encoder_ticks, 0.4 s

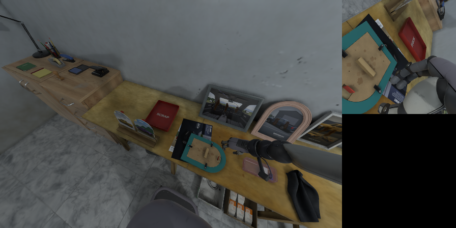R joints 144 42 9 122 0 -17 -106, 420 -131 146, 19 -2 -98, 14 99 1, 32, tips 13 16 105, 20 59 105, 5 62 105, -9 34 55. Torso joints 745. Base. Head 25 51. Camera 119 31 672, 56 27 -78, 43 -90 0
3682,2525,2150,3437,2051,1859,841,32,13,16,105,20,59,105,5,62,105,-9,34,55,745,0,0,2048,2337,2634

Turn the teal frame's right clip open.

3533,2448,2250,3499,2065,1919,871,15,13,25,105,20,53,106,5,52,105,-9,34,55,745,0,0,2048,2337,2634
